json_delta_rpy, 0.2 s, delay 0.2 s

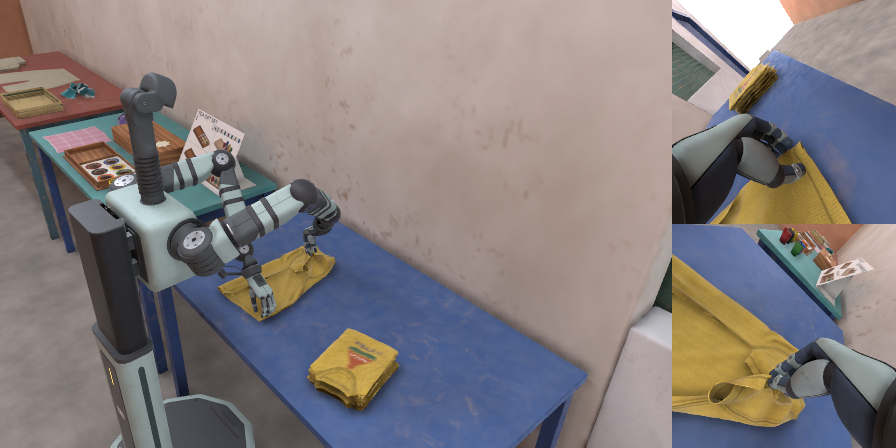R 535 -88 103, -12 -7 -99, 18 98 -9, 0, tips 13 34 105, 19 42 106, 3 40 106, -11 39 102. L 269 -158 27, -11 -9 -99, -7 99 -8, 27, tips 13 -20 104, 17 -58 105, 3 -59 105, -10 -59 102. Base. Camera -481 -1304 1151, 59 63 -51, 74 -68 2

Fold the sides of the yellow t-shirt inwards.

{"left": {"position": {"x": 1.8, "y": -1.1, "z": -5.7}, "rotation": {"roll": 0.1, "pitch": 0.1, "yaw": -0.8}}}
